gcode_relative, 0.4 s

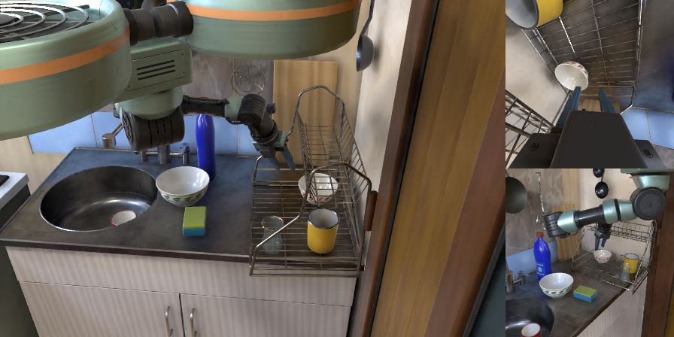R 471 71 161, 52 5 -85, -44 87 -21, 34. Camera -281 -706 809, 54 66 -52, 77 -63 0

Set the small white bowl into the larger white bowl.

G91 G1 X43.5 Y2.1 Z-45.1 A-1.9 B-3.7 C3.4 S33.9
